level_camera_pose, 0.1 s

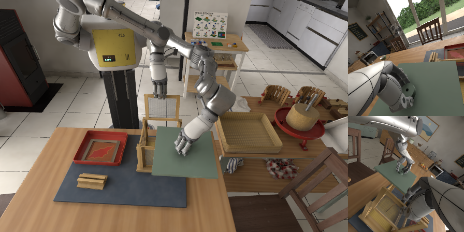R -27 513 721, 1 100 -2, 12 -2 -99, 1, tips 17 41 134, 26 59 136, 6 57 136, -11 55 131. L 78 582 485, -10 99 3, 74 5 67, 33, tips 15 -26 134, 25 -75 135, 7 -75 135, -11 -71 131. Base. Camera 859, 4 66 75, 100 -6 0
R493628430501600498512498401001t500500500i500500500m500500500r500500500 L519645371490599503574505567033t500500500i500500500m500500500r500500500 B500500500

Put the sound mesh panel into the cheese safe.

R493629430501600498512498401000t499514495i498493497m501497499r500498499 L519645371490599503574505567018t494477493i498514496m500508497
